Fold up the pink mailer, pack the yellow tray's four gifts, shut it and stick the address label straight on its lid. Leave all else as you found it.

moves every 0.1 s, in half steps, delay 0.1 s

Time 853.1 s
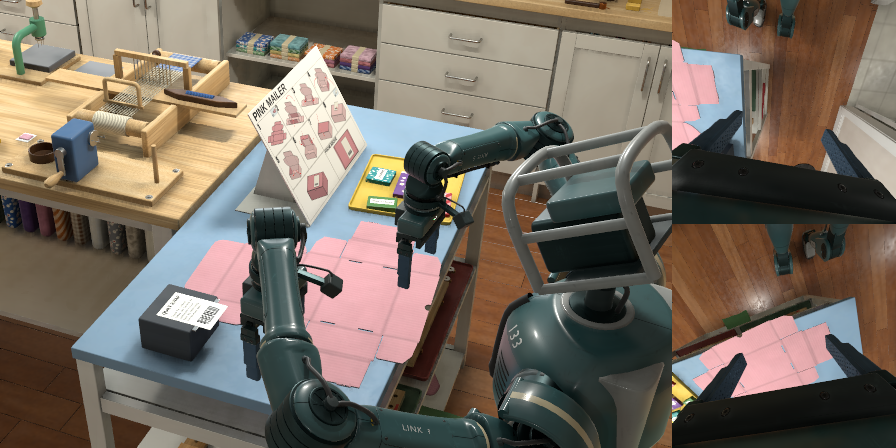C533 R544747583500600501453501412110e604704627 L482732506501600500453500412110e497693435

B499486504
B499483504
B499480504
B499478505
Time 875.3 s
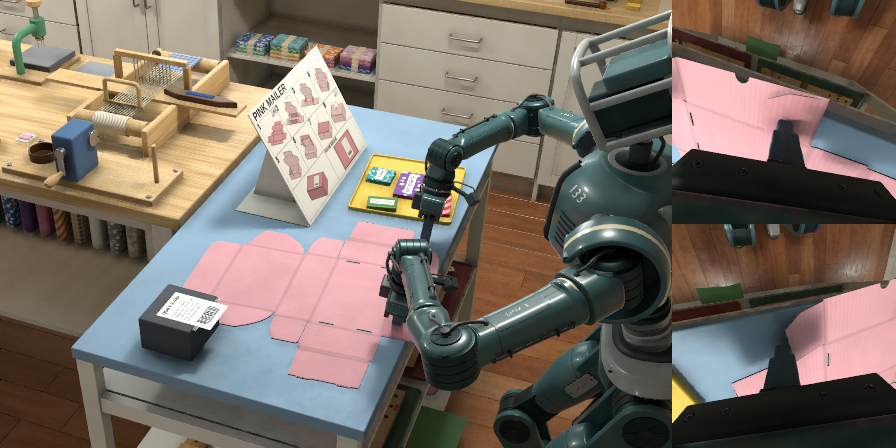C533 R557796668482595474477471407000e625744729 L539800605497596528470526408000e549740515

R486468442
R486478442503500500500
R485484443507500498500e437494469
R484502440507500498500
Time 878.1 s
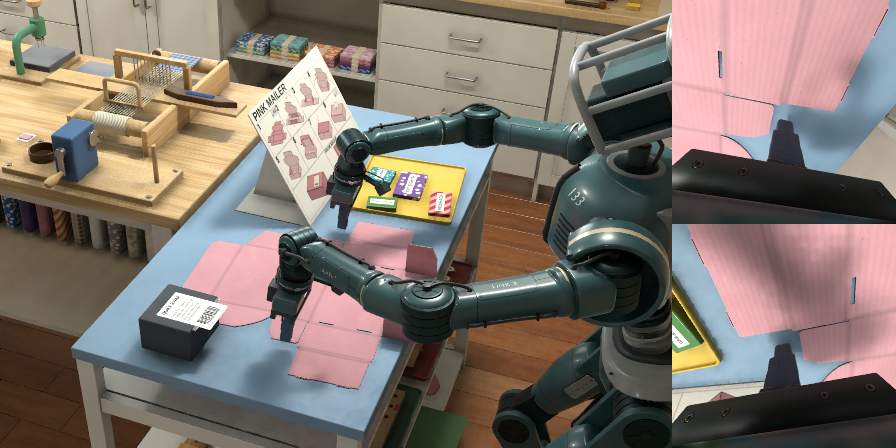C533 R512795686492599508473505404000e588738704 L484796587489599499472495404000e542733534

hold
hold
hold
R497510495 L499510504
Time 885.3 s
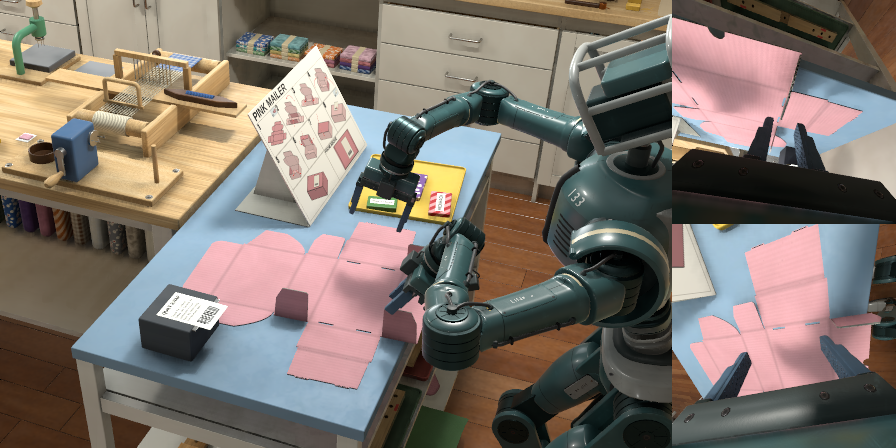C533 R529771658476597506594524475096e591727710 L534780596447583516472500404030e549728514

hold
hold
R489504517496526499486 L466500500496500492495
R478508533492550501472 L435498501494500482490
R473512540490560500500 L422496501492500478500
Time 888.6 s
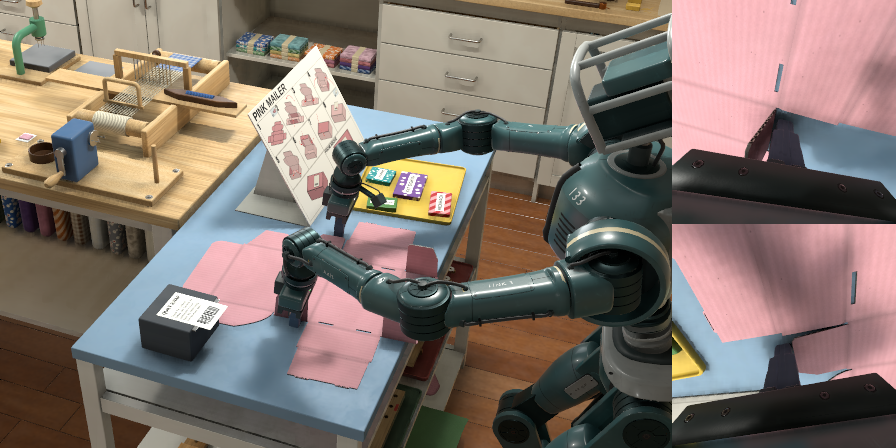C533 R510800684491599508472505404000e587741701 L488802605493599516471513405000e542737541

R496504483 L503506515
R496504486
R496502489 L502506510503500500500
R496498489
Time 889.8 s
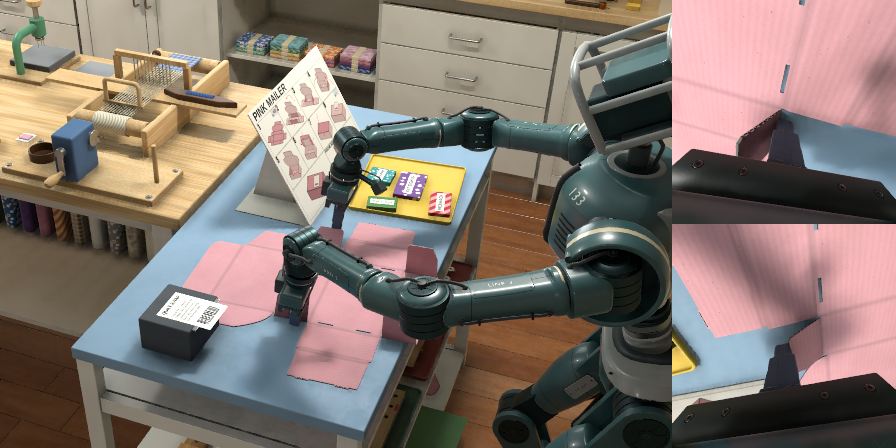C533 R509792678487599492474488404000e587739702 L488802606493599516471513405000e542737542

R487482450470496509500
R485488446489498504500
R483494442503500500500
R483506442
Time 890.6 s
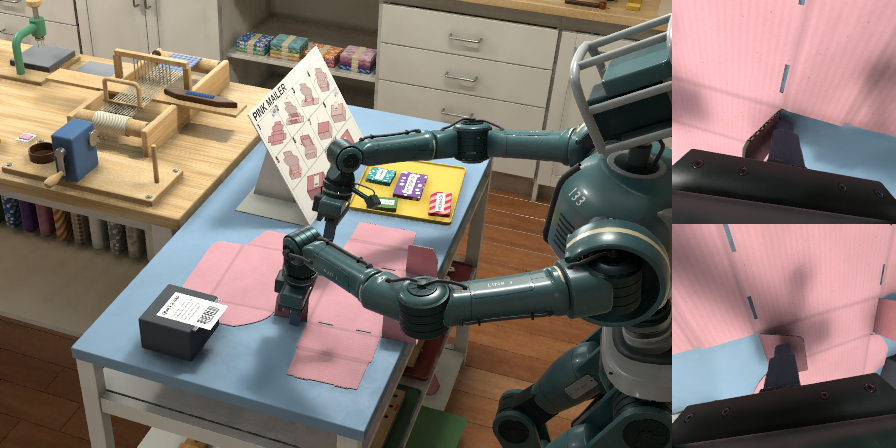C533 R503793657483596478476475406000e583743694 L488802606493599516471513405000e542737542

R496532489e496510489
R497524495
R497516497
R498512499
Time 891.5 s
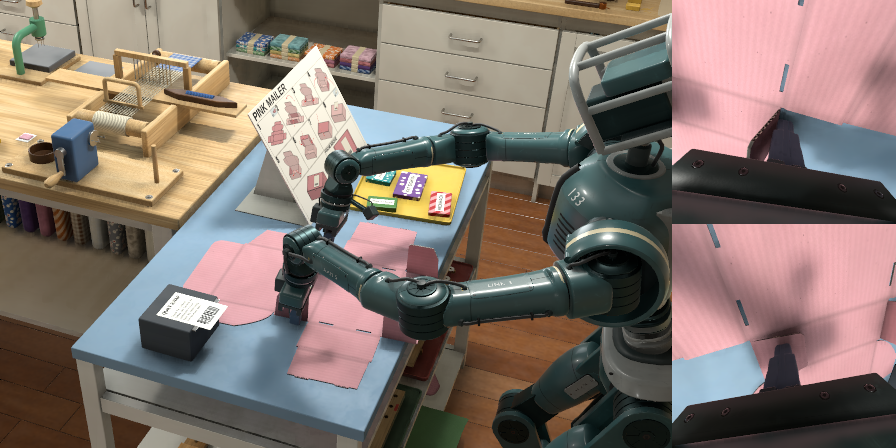C533 R502795656484597480475477406000e582744691 L488800606494598516471514405000e542737542

R514412537514496499510 L503446484497500500500
R518430528516482500500 L506438487496500502500
R526454516516466500522 L512432492495500503500
R530474504516454503500 L525438492495498506500
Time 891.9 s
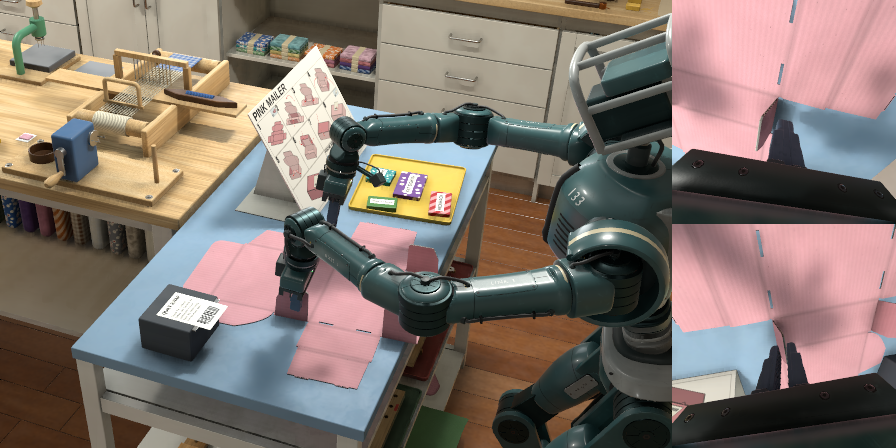C533 R506778663486598490484488402014e582735696 L489788603492599514471511405000e542732538

R534488494517444504520e513488521 L541454495497498510510e503470461
R535492492517440504500e512486520 L555472493497498516509e512474450
R535492492516440503520e510486519 L566484495499498520514
R534492494516442503500 L573492496499498523500
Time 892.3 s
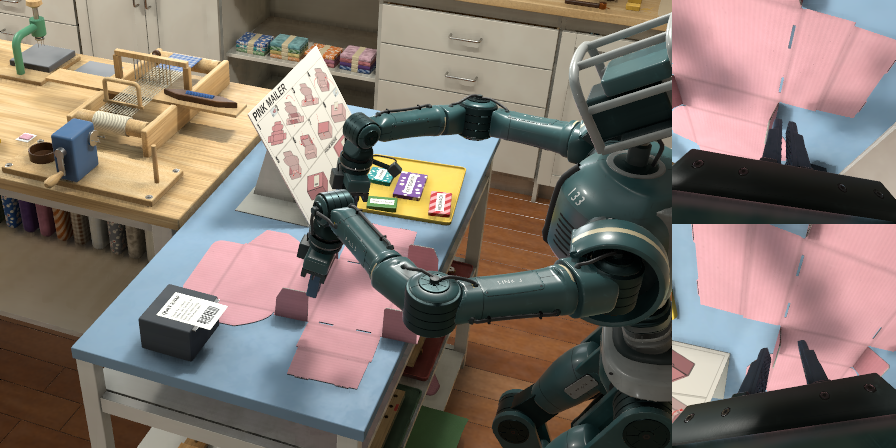C533 R513775662486599497526501404043e585731701 L498779601482598512471506404008e543726530

R533492491516440506520 L576496495501498524510
R533492491516440506500 L576496493501498524500e513492462
R535492492516442503520 L576500493502498523505e511494470
R532492493516442503500 L574506491503500521500e510500475
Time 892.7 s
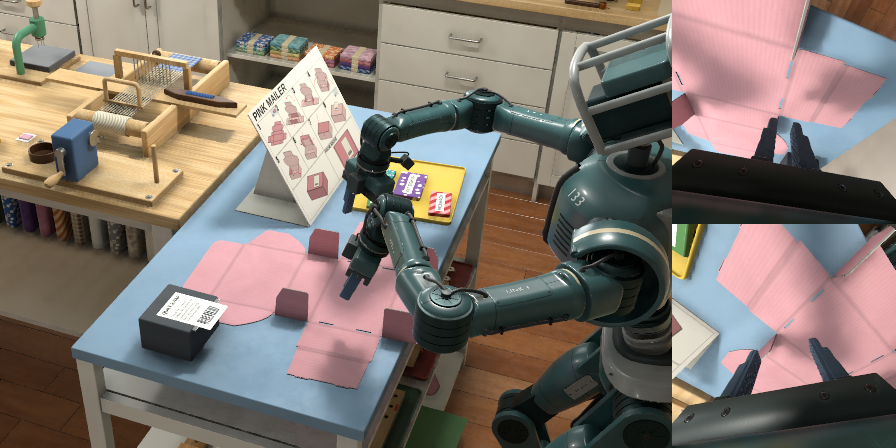C533 R521773660483598502565513426072e588729705 L514777600464592512472502404024e546725520

R532494493517442504520 L573512487502500520506e508506481
R528492492515448504500 L564512485503500518500e507510485
R525492492512456502500 L553514486504500514500e506512487
R517494496509468502500 L537512489502500510500e502508491
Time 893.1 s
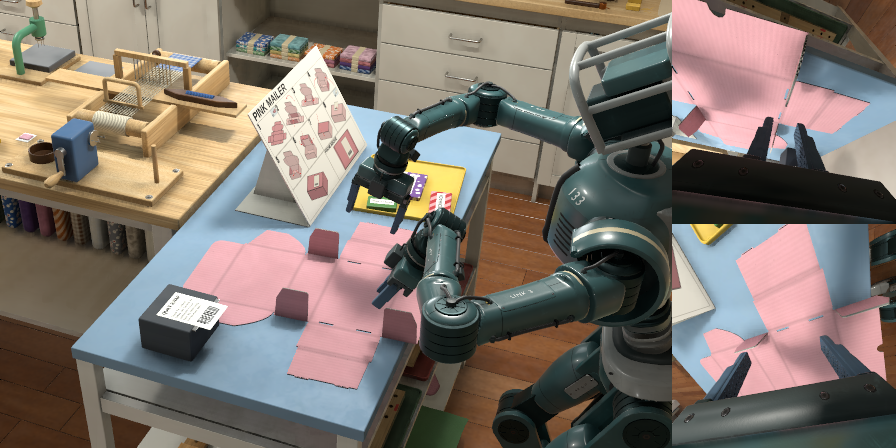C533 R527772658478597506589522460096e590727708 L529779597450586515472500404031e548726515

R513498497506480502500 L525508492502500507500
R506500499503490500500
L503502500
hold
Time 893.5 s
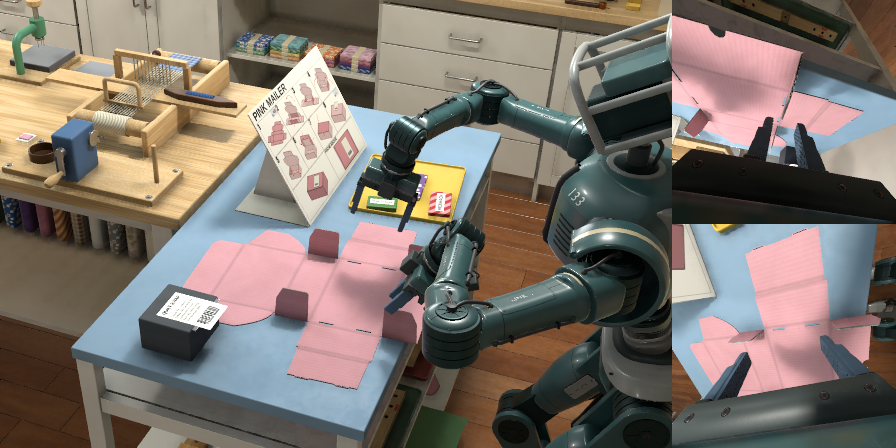C533 R530771658477597507593524474096e592726710 L534780596446583516472500404031e549727514

hold
L497534500502500510500
L494568501505500519494
L496576502506502521500
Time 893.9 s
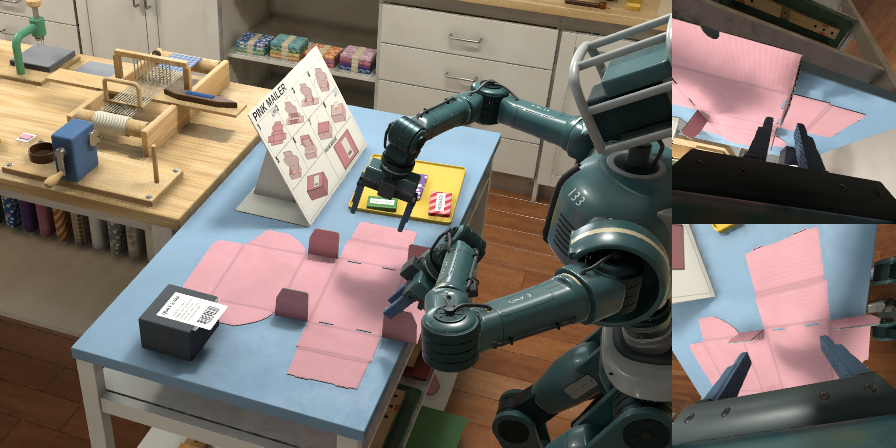C533 R530771658477597507593524474096e592726710 L533786596443580517472500404031e549729514

L497562503506502518474e503544505
R501500498 L500536500504500511500e502524507
hold
hold
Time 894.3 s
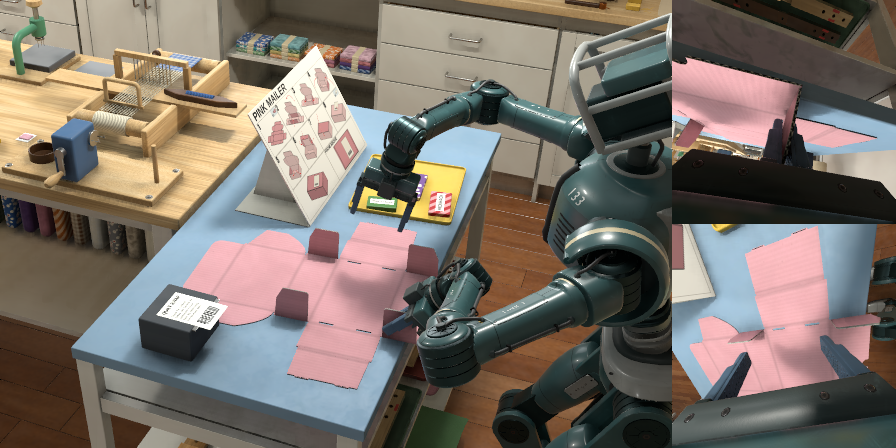C533 R530771658477597507593524474096e592726710 L533796596434573520472500404003e549738515

L500500500
hold
L500500500500500497500
L497500500495500488500
L494498501492500475500
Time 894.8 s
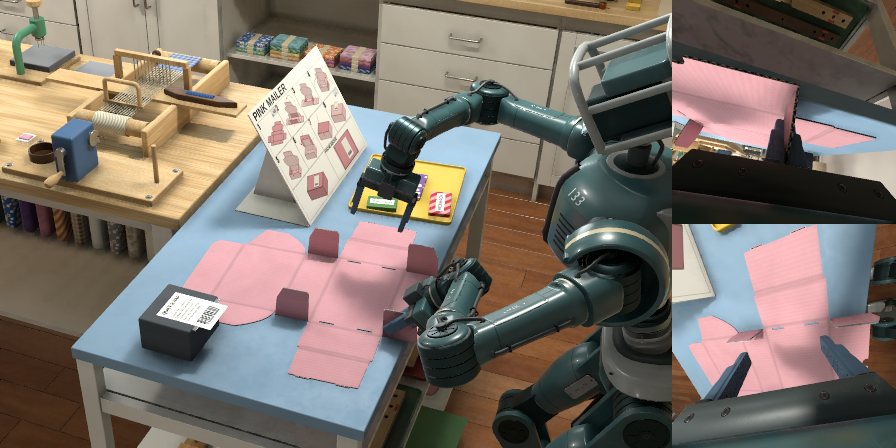C533 R530771658477597507593524474096e591726710 L533796596436574519472500404003e549738515

L492500501491500467500
L492500501488500461500
L490500502486500455500
L492500504485500452500
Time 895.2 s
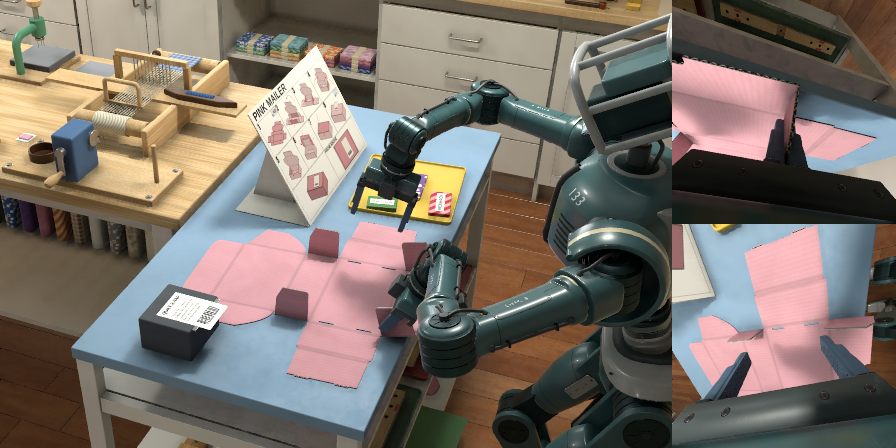C533 R530771658477597507593524474096e591726710 L531796596457589513471500404003e548733515

L492502504485500449500e486480530
L492502504485500449500
L492504504485500449500
L492504504485500449500
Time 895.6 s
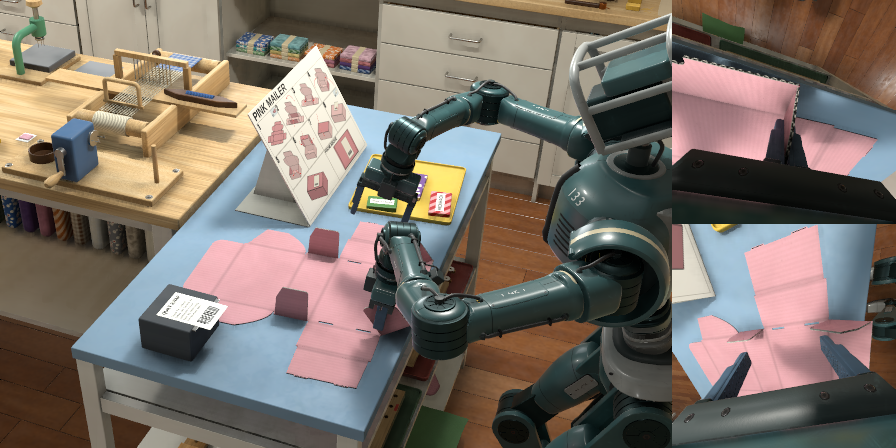C533 R530771658477597507593524474096e591726710 L529796597492600502471500404003e545730521

L492506504484500448500
L493508502485500449500
R500508500 L493508502485500449500
R500514500 L493508502487500450500
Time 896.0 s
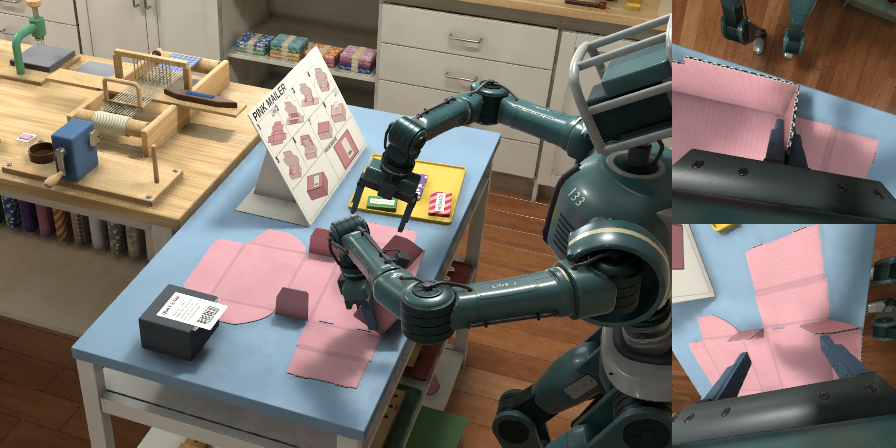C533 R530771658477597507593524474096e591726710 L527796598531595491472500404003e542732534

R500518500 L495508503487500456500
R500520500 L494508501489500463500
R500516500 L496508499492502472500
R500510500 L497506500494500482500
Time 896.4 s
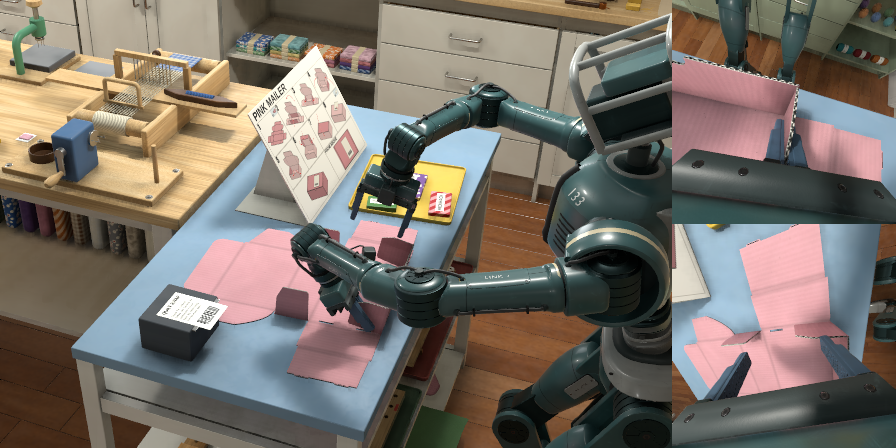C533 R530775658477597507593524474096e592728710 L526798598558579483472500404003e542738550

L500504500496500492500
R500502500 L500502500
hold
hold
R503514503500502500500
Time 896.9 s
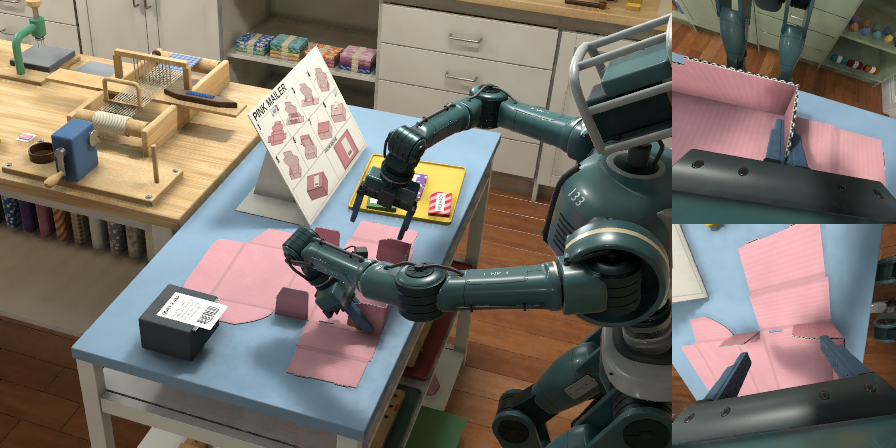C533 R530776658477597507593524474096e592729710 L526798598563576481471500404003e542740556

R507526504 L500502500500500500524
R504522501
R499518502500500500500 L497498500502500501523
R491520505 L482478503504500511500
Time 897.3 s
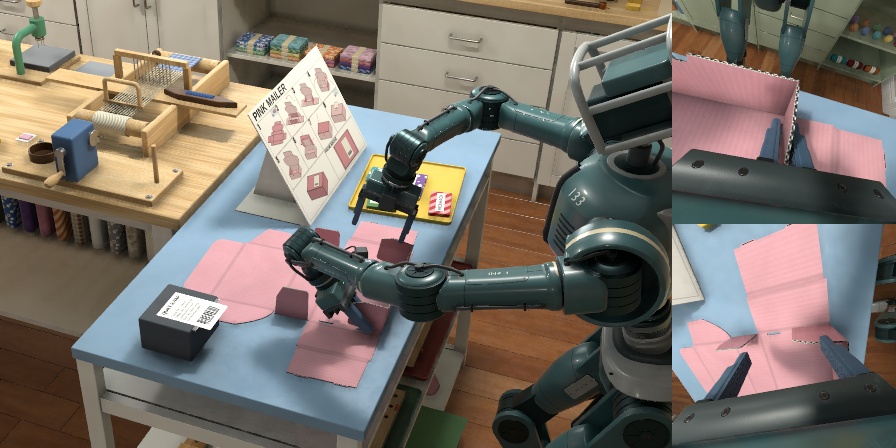C533 R531778658477597507593524473096e592730710 L526798598563576481471500404017e542740556

R485522506 L466456510506500521500
R486522504 L459444513508500528500e492450481
R490520502 L457446514509500530500e493448484
R496518502 L452454515510500532500
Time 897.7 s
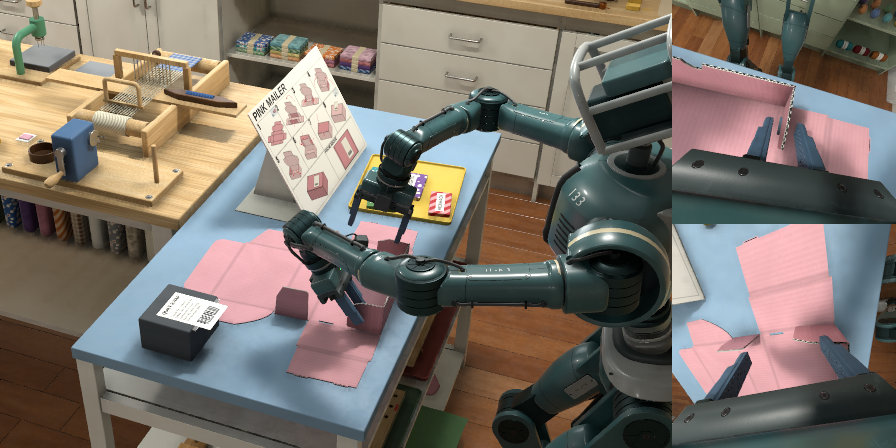C533 R528779659478597506593523472095e592731710 L520790600552584485471500404031e541733553

L448460516510500534500
L441468519511500540500
L435474519513500541500
L432480519513500541500
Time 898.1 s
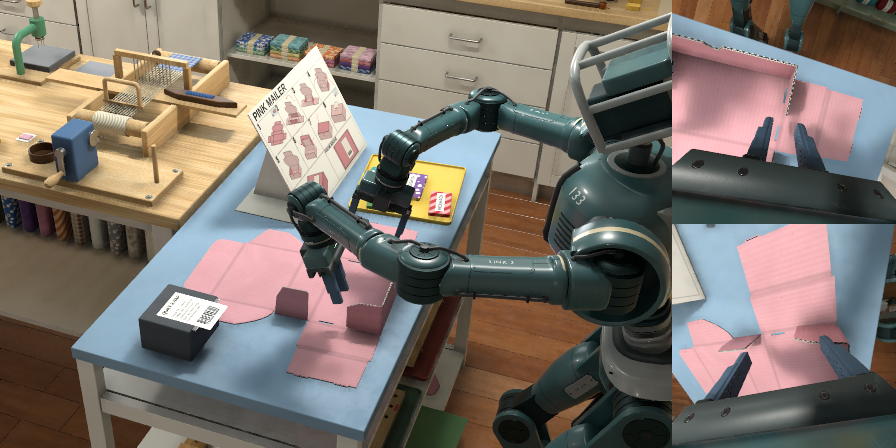C533 R528779659478597506593523472095e591731709 L509781604527596492471500404031e541725550

L432484519512500536500
L441494519
L450504516
L466508513498500499500
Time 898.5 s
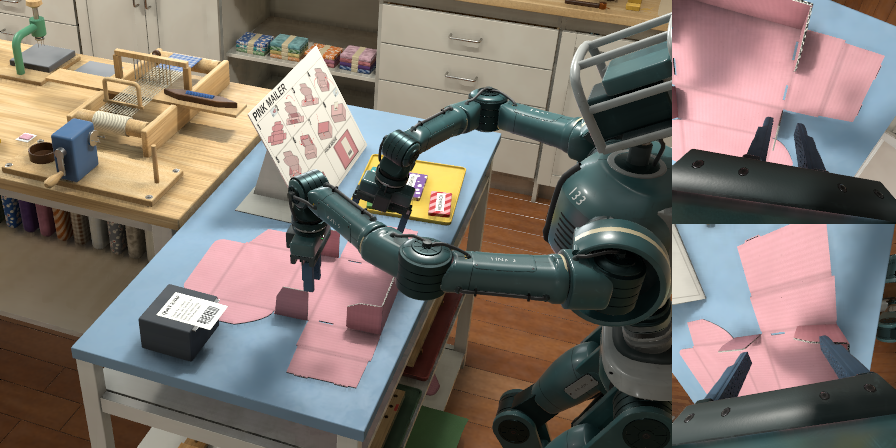C533 R528779659478597506593523472095e591731709 L495778608504600499471501404031e541723551

L478506508
L489504504
hold
hold
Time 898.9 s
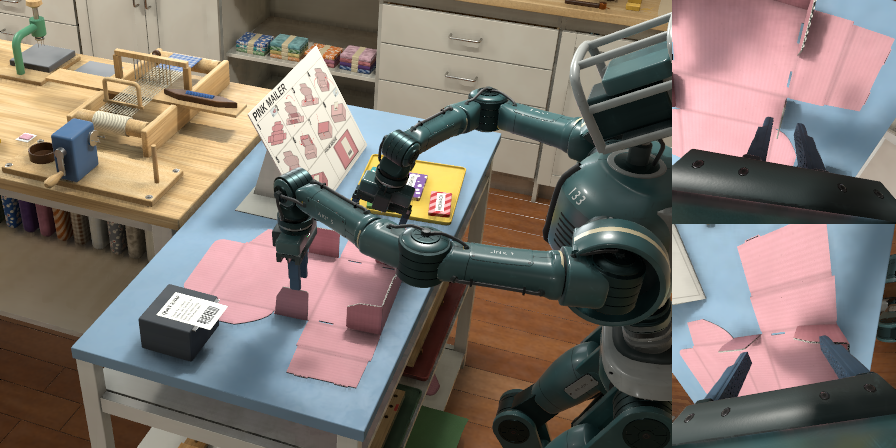C533 R528779659478597506593523472095e591731709 L489779610505600499471500404031e542723559

L490524502500500500496
L483546504498500499490
L488552505
L496542502500500500500
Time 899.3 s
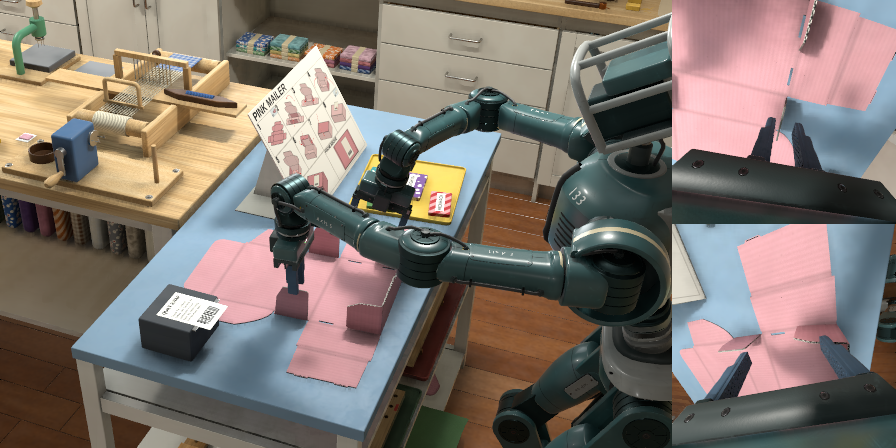C533 R528779659478597506593523472095e591731709 L488784610505600498471500404021e542726562

R500516500 L498524499
L500510500
L499502502
L499500502500500500480
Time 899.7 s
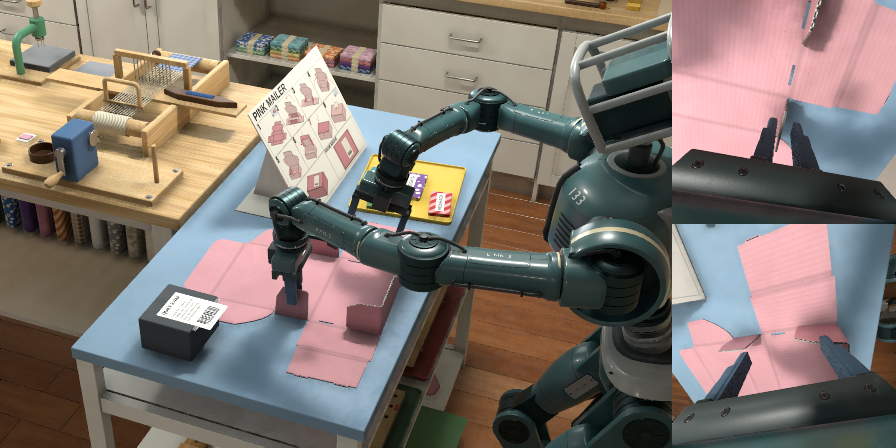C533 R527779659478597506593523472095e591731709 L487789610505600498471500404021e542729563

hold
hold
hold
L500500500502500501500
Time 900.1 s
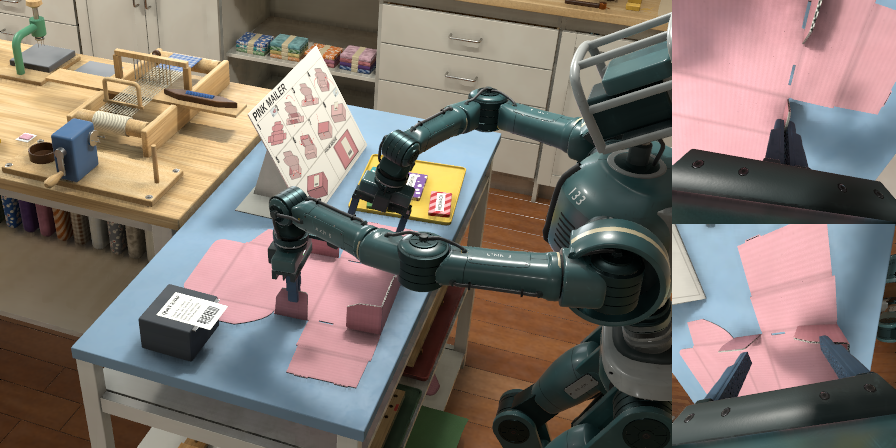C533 R527779659478597506593523473095e591731709 L487789610505600498471500404003e542729563

L503498500504498511500e491486454
L508498499507498524500
L512496495509500530500
L514498496510500532500
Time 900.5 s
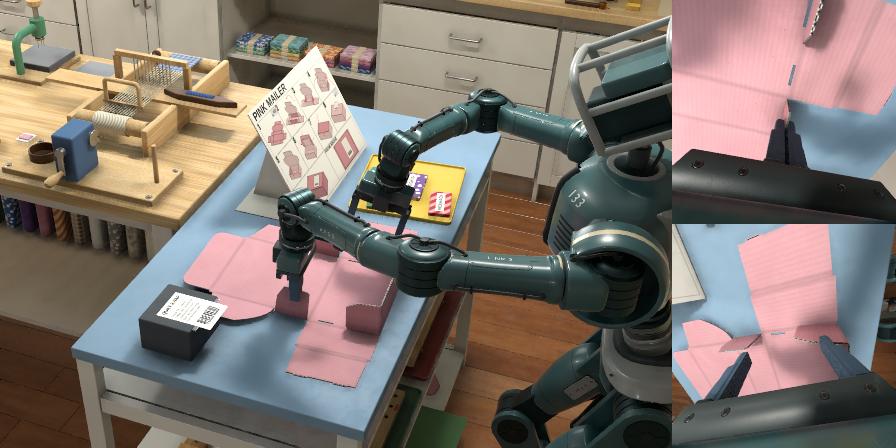C533 R527779659478597506593523472095e591731709 L488789610495600501471499404002e541727554

L515500494510498534500
L517502496512498536500
L518506494512500536500
L517510496512500536500
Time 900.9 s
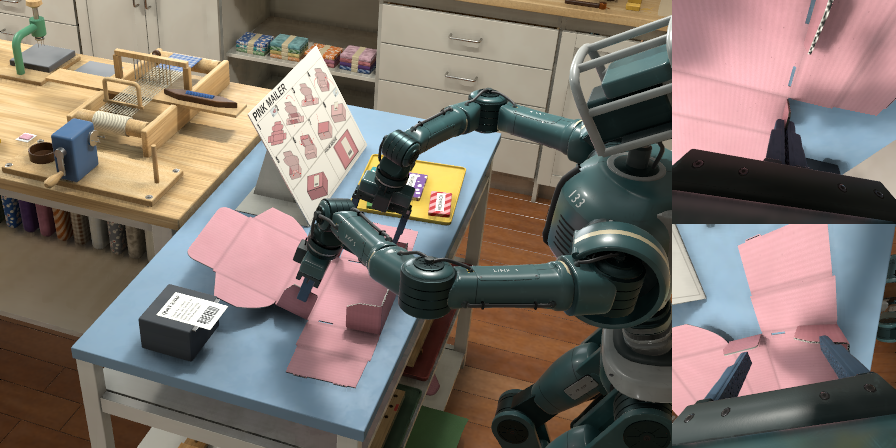C533 R527779659478597506593523473095e591731709 L492788609469595509471499404002e541724537

L517514496510500534500
L517518496509498533500
L518522494508500522500
L521528494503500503500
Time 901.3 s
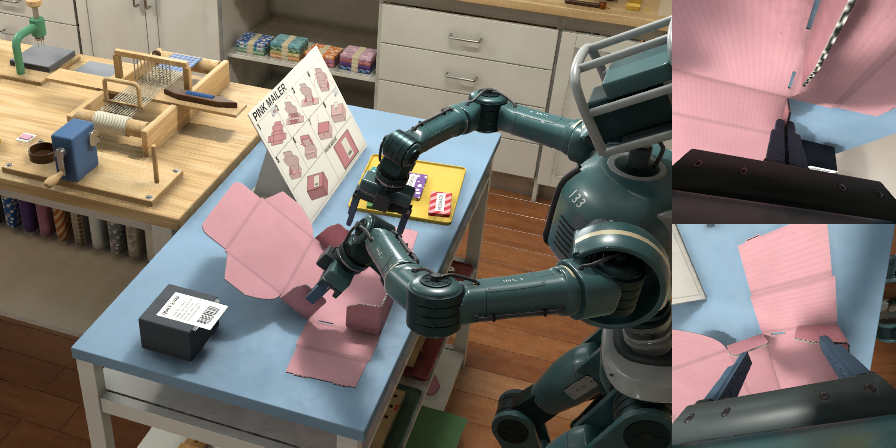C533 R528779659477597506593523473095e591731709 L496787608443581516471499404002e543725528

L528536492495500481500
L536544491489500463500e495496512
L539550491485500452500
L536550491485500449500
